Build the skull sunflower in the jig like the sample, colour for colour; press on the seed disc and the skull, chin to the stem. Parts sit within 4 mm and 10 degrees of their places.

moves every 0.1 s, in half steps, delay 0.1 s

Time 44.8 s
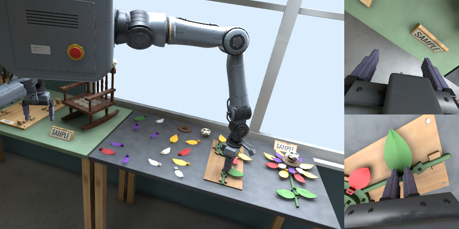C527 R586680481500600500448500414020e560538486 L364658510500600500599500517094e339616425

hold
R502498500
R500488500
R494476501
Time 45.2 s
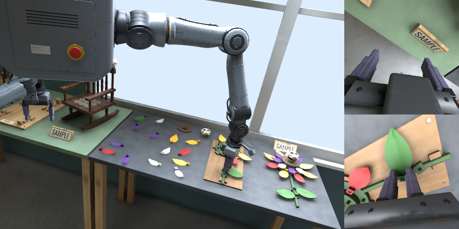C527 R586679481500600500448500414021e560538486 L364658510500600500599500517094e339616425

R474472503500496500500
R447476509500492502506
R423486514500488500500
R411494515500484500500
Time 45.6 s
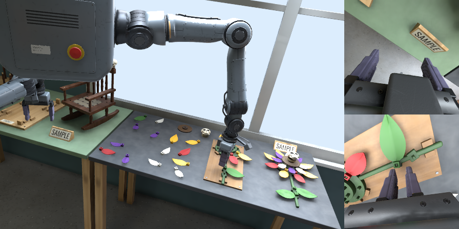C527 R578674482500600500452500412021e560531482 L364658510500600500599500517094e339616425

R405500515500484500500
R405504517500486500500
R405510517500486502500
R409516515500484502500
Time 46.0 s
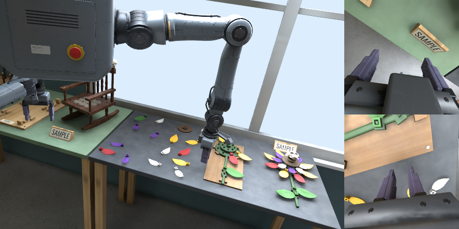C527 R557674486500600501462501407027e560528482 L364658510500600500599500517094e339616425

R421520512500486500500
R437522510500490500500
R461520508
R480518504
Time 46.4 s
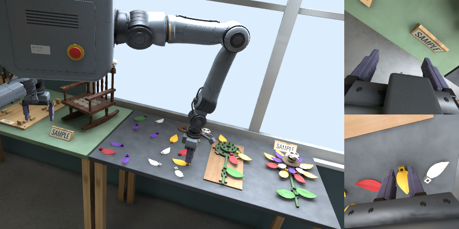C527 R541679489500600501471500404027e560534485 L364658510500600500599500517094e339616425

R494510501
hold
R500500500
hold
R500502500
R502510502
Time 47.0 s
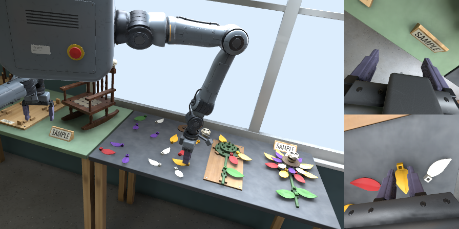C527 R539681489500600501471500404027e560537487 L364658510500600500599500517094e339616425

R502518502
R500518500
R500514500
R502508500
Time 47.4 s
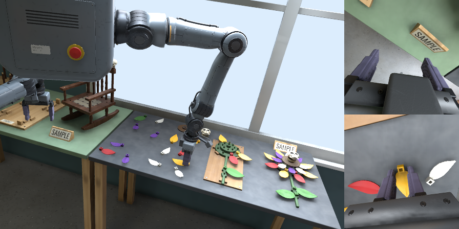C527 R539684489500600501471500404027e560540488 L364658510500600500599500517094e339616425

hold
hold
R500500500500498500483
hold
hold
